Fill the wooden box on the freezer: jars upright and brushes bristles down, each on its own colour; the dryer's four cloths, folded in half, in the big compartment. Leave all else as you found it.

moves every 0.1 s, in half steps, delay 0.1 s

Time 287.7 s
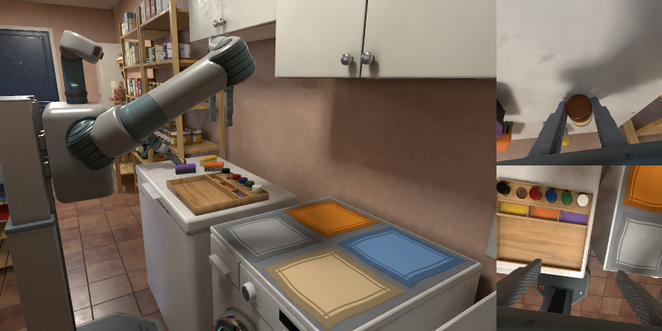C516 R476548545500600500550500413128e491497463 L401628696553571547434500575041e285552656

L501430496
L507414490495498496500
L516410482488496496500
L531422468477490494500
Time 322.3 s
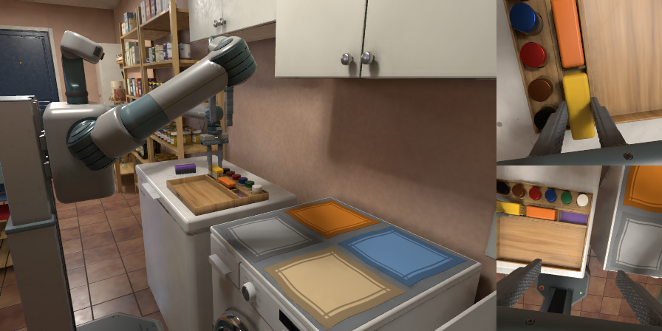C516 R476548545500600500550500413128e490497463 L461615619500600500414500450039e386542658

L498498499500500500497
L498498499500500500497
L500498497500500500497
L498498499500500500497
L498498499500500500497
L498498499500500500497
L498498499500500500497
L498498499501500498497
L500498497501500498497
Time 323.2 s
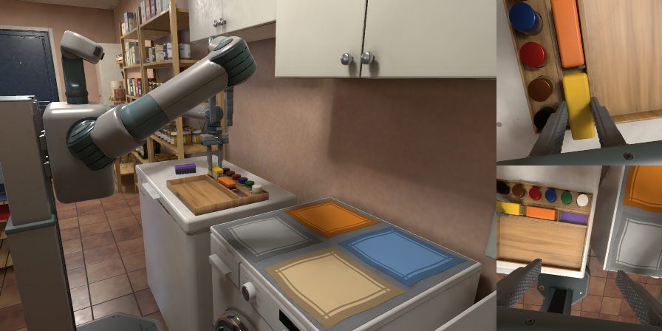C516 R476548545500600500550500413128e490497463 L461615620500600500414500450039e386542658

L498498499500500500497
L498498499500500500497
L498498499500500500497
L500502497500500500497
L500510497500500500497
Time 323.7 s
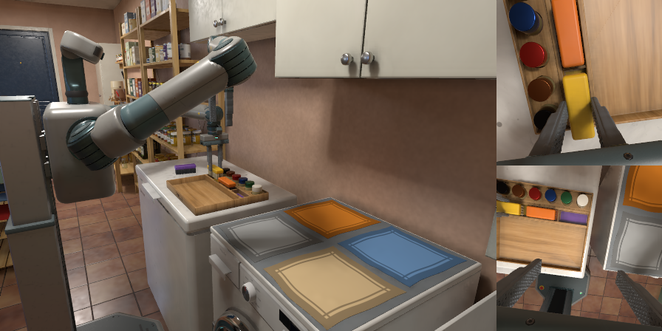C516 R476548545500600500550500413128e490497463 L461615620500600500414500450039e385542658

L498518499500500500497e507508497
L498526499500500500497e507510497
L498528499500500500497
L498528499500500500497
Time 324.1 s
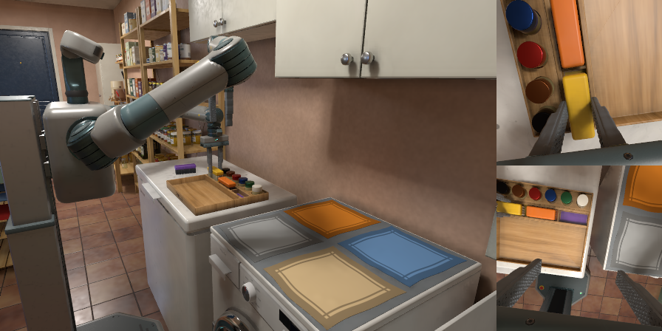C516 R476548545500600500550500413128e490496463 L461618620500600500414500450039e386543658

L498520499500500500497
L498512499500500500497
L498506499500500500497
L498502499500500500497
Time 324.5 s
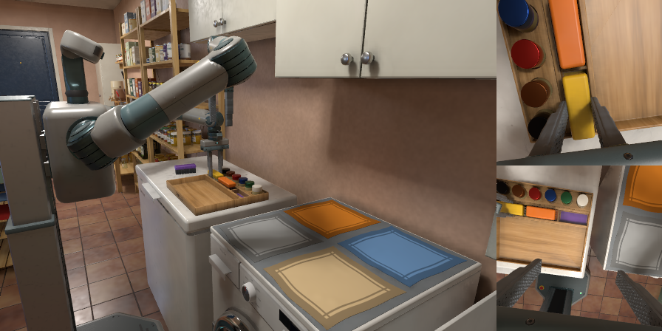C516 R476548545500600500550500413128e491496463 L461622620500600500414500450039e386545658

L500500497500500500497
L500498497500500500497
L500496497500500500497
L498496499500500500497
L498496499500500500497
